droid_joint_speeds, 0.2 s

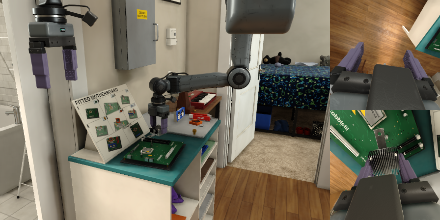R joints -6 2 -6 95 -29 -88 -27, 378 -182 882, 0 0 -100, 88 -47 0, 57. L joints 127 63 -133 105 -77 13 128, 450 419 1219, 0 0 -100, 0 -100 0, 94. Torso joints 629. Base. Camera 65 946 1321, 23 -93 -28, -97 -24 0

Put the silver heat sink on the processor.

[0.41, -0.01, -0.54, -0.43, -0.21, 0.06, -0.25, 0.49, 0.00, 0.00, 0.00, 0.00, 0.00, 0.00, 0.00, 0.00, 0.000, 0.000, 0.000, 0.00]
